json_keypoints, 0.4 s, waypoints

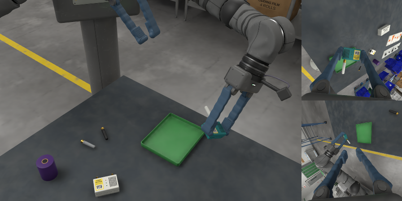R 518 78 312, 46 41 -79, -60 -51 -61, 30. L 698 214 124, 18 -47 -87, 29 -82 50, 59. Camera 1153 -84 653, -74 20 -65, 26 97 1
{"right": {"points": [462.6, 29.1, 406.8, 532.8, 90.5, 327.4, 502.9, 64.9, 296.7]}, "left": {"points": [676.4, 270.0, 228.0, 709.2, 182.1, 143.5, 686.7, 246.3, 104.4]}}

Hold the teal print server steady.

{"right": {"points": [509.4, 115.4, 390.1, 583.9, 146.7, 297.9, 538.8, 153.9, 277.5]}, "left": {"points": [666.2, 294.2, 238.9, 694.8, 199.3, 163.8, 650.0, 233.5, 131.7]}}
